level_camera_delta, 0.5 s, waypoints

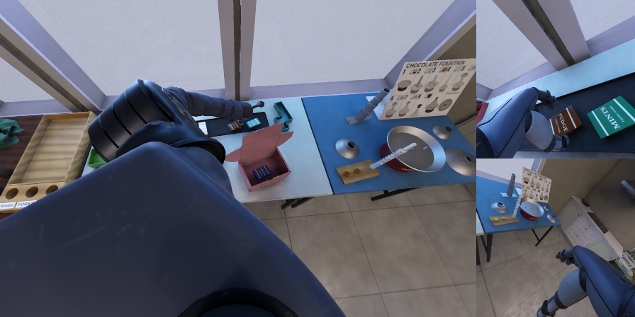R 525 383 -222, 0 100 0, 81 0 59, 96, tips 15 -12 123, 21 106 124, 4 106 125, -13 107 122, -28 104 102. L -9 762 602, 0 100 0, 49 0 -87, 61, tips 15 -9 125, 23 -85 125, 6 -85 125, -10 -40 66, -22 -39 60. Base. Head 54 64. Camera 806, 0 90 44, 100 0 0

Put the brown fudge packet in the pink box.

R500500500 L501527500500500500501t500500500i500500500m500500500r500500500l500501500 B500500500
